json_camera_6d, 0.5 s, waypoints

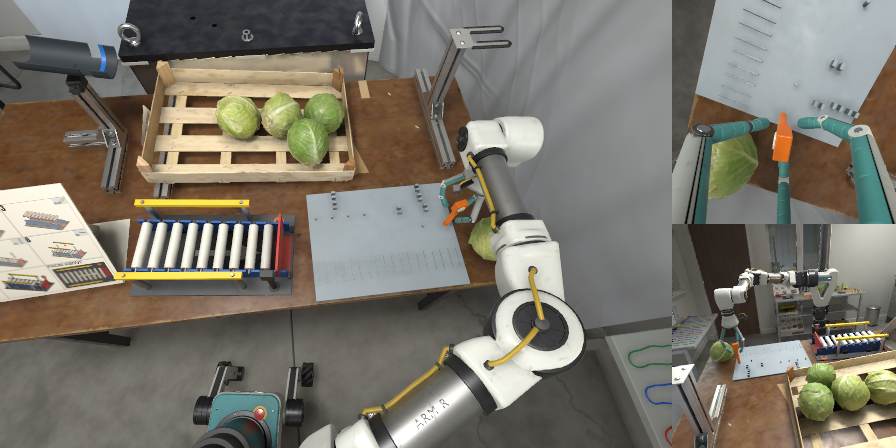R 326 -40 870, -3 41 91, 2 -91 42, 45, tips 0 -30 199, 25 14 199, -25 14 199. Base. Camera 868, 3 -41 -91
{"arm": {"position": [0.326, -0.040, 0.870], "rotation": [-0.999, -0.031, -0.021, 0.020, -0.909, 0.415], "gripper": 0.045, "thumb": [0.000, -0.030, 0.199], "index": [0.025, 0.014, 0.199], "middle": [-0.025, 0.014, 0.199]}, "base": [0.000, 0.000, 0.000]}

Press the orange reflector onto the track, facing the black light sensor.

{"arm": {"position": [0.326, -0.033, 0.884], "rotation": [-0.999, -0.032, -0.021, 0.020, -0.911, 0.413], "gripper": 0.044, "thumb": [0.000, -0.029, 0.199], "index": [0.024, 0.014, 0.199], "middle": [-0.024, 0.014, 0.199]}, "base": [0.000, 0.000, 0.000]}
